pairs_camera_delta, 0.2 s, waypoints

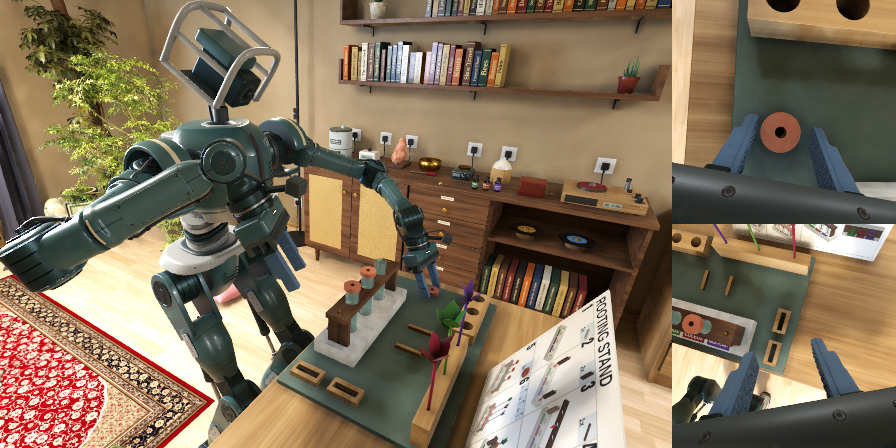R -68 80 623, 45 83 33, -6 40 -92, 54. L 265 180 1060, 30 95 11, -65 29 -70, 52. Base. Camera 616, 2 -92 -40

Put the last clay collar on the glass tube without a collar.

L: position x=+0 y=+0 z=+0 grip=-40 | base forward=+0 left=+0 turn_left=+0.0
